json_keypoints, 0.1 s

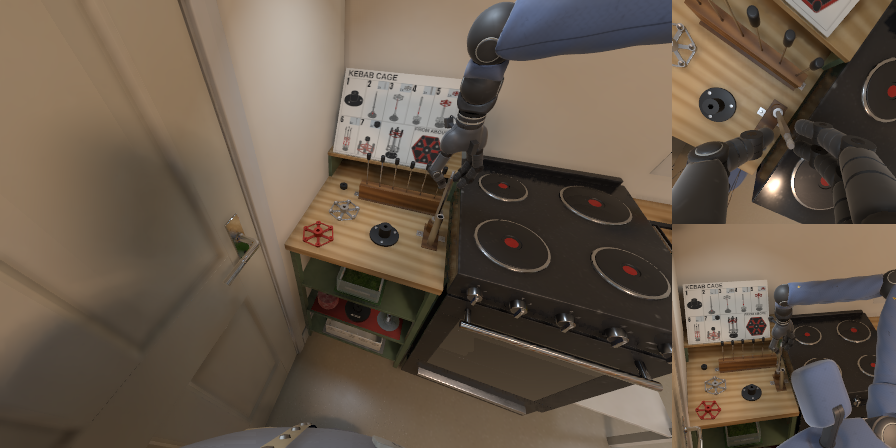R 781 -230 216, 10 -9 -99, 32 -94 12, 25, tips 0 -25 176, 15 23 178, -15 23 178. Base. Camera 137 6 655, 69 11 -71, 15 -99 0
{"arm": {"points": [768.4, -219.7, 335.1, 773.6, -208.9, 213.6, 788.2, -251.5, 218.9], "thumb": [0.0, -24.5, 176.4], "index": [15.2, 23.4, 178.3], "middle": [-15.2, 23.4, 178.3]}, "base": [0.0, 0.0, 0.000]}

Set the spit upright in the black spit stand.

{"arm": {"points": [768.0, -219.2, 297.4, 773.5, -207.9, 175.9, 788.3, -250.9, 181.2], "thumb": [0.0, -24.9, 176.5], "index": [15.2, 23.7, 178.4], "middle": [-15.2, 23.7, 178.4]}}
